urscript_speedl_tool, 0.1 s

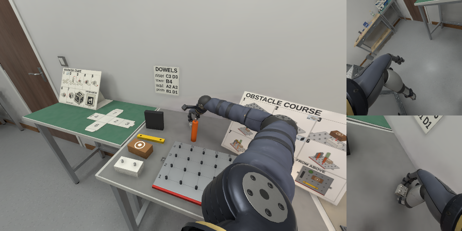R 123 479 693, 0 100 0, -21 0 98, 34, tips 15 22 124, 23 71 126, 6 71 125, -10 40 66, -21 39 59. L -510 292 -88, 0 100 0, 83 0 -57, 96, tips 15 12 123, 23 -106 124, 6 -106 125, -10 -40 67, -21 -39 60. Base. Head -56 31. Camera 500, 0 52 86, 100 0 0

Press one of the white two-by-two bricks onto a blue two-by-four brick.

speedl(in_tool([0.000, 0.000, 0.000, 0.00, 0.00, 0.00]), a=5) # right
rq_move(185) # right
set_thumb([-0.001, 0.014, 0.002]) # right
set_index([0.000, -0.037, -0.001]) # right
set_middle([0.000, -0.035, 0.001]) # right
set_ring([0.000, 0.000, 0.000]) # right
set_little([0.000, 0.000, 0.000]) # right
speedl(in_tool([0.000, 0.000, 0.000, 0.00, 0.00, 0.00]), a=5) # left
rq_move(0) # left
set_thumb([0.000, 0.000, 0.000]) # left
set_index([0.000, 0.000, 0.000]) # left
set_middle([0.000, 0.000, 0.000]) # left
set_ring([0.000, 0.000, 0.000]) # left
set_little([0.000, 0.000, 0.000]) # left
set_base([0.000, 0.000, 0.00])
set_head([0.00, 0.00])
